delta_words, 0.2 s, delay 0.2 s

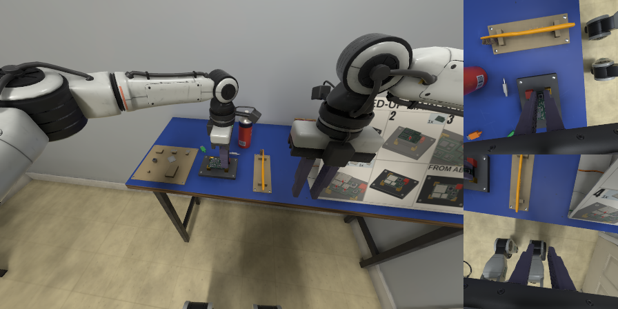R 168 322 203, -1 100 -8, 99 0 -13, 30. L -22 412 375, 0 100 0, -13 0 -99, 14. Base. Head 2 45. Camera 1253, 0 71 71, 100 0 0

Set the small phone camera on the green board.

R right 0 L left 1 up 9 near 4 tipaway 0
